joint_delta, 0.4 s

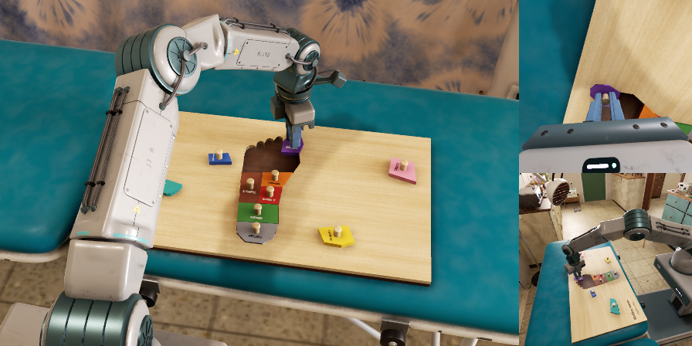R joints -7 63 -35 70 38 58 28, 686 -133 759, 0 0 -100, -88 -48 0, 13. Torso joints 449. Camera -279 -288 1733, 65 15 -74, 21 -98 -1

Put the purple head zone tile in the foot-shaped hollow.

R493496487501508510496516 T498
